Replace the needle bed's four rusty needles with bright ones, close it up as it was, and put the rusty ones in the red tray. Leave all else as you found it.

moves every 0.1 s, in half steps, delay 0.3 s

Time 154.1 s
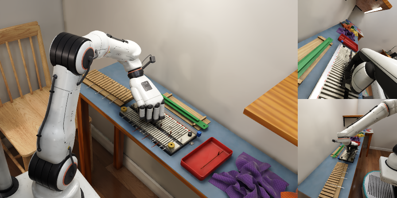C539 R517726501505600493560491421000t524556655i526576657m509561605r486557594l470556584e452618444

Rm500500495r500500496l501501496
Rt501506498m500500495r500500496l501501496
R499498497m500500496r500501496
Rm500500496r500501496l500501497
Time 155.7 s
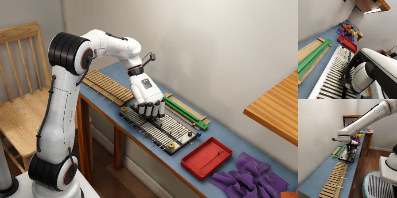C539 R516721501505600493560491421000t525557654i527575656m509564589r485560580l469560572e451617442

hold
hold
R499500497
hold
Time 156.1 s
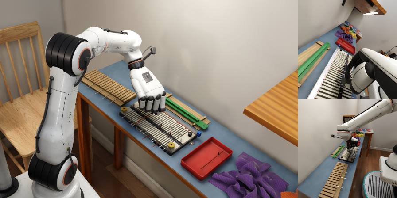C539 R517716501505600493560491421000t525557654i527575656m509564589r485560580l469560572e451617440

hold
R527498479
R555498459
R573498442
R580498437
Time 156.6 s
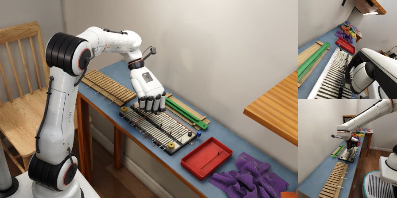C539 R516716501505600493560491421000t525557654i527575656m509564589r485560580l469560572e451617440

R585498435
R588498434
R585498435
R583498434
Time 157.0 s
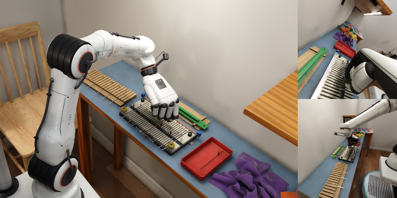C539 R533716488504600493560492421000t525557654i527575656m509564589r485560580l469560572e454616435

R585498435
R585498435
R585496435
R582500437502502496500
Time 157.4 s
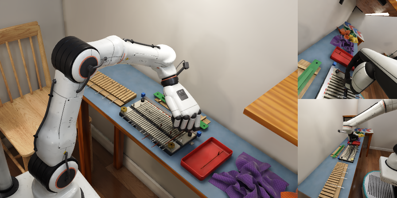C539 R552716473504600493560492421000t525557654i527575656m509564589r485560580l469560572e459616432

R565518450502502494500
R544538465503500493500
R521548483503500493500
R503548493503500493500
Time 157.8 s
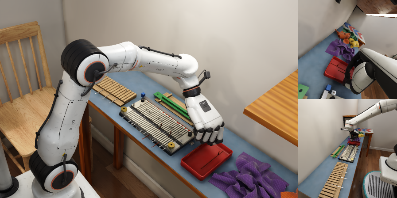C539 R570716460504600494560493420000t525557654i527575656m509564589r485560580l469560572e465617431

R498528499502500494500
hold
hold
hold
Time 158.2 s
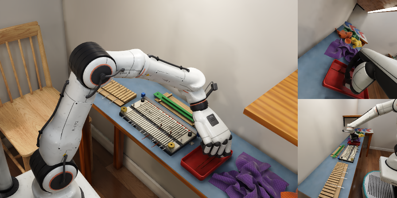C539 R574726456508600496559492420000t525557654i527575656m509564589r485560580l469560572e468618432

hold
Rt501504499i501496498
Rt500501499i500499499
Rt500499500i500501500
R498496499t500499500i500501500
R498486499t500498500i500502500
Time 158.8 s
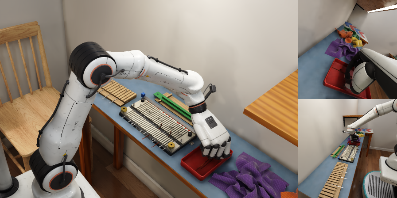C539 R574727457509600497559492420000t525557654i527575656m509564589r485560580l469560572e468618432

R497472501t500497500i499502500
R489458506t500494500i499507500m500499503r500499502l500499502
R477452514m500499508r500498506l500500504
R448472534t500497500r500498505l501498505
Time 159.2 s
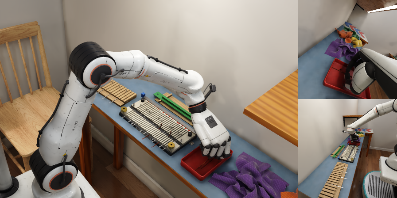C539 R574726457509600496559492420000t524555654i527577656m509564589r485560580l469560572e467618431

R420496554497500501500m500500509r500498510l502497508
R407508564497500503500m499502505l501498505
R407508564m499500503r500499506l500500504
R407508562498500504500m500500503r500500503l500500502
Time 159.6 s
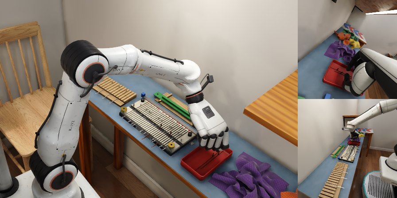C539 R566718462509600496559492420002t524550654i526584657m509563596r486558585l469558577e460616430

R407510564498500506500l501499503
R404510565m500500503
R411510559499498506500m500500502
R429508548m500499502
